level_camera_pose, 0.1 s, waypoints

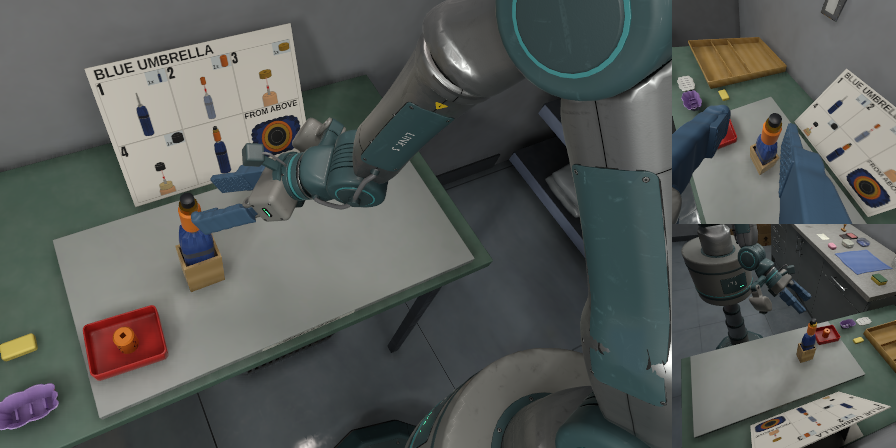R -96 670 462, -75 61 26, 33 0 94, 60. Base. Camera 1015, 10 85 52, 99 -12 0
R476668365425561526533500594060 B500500500

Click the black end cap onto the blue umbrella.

R485663363425561526534501594060 B501500500
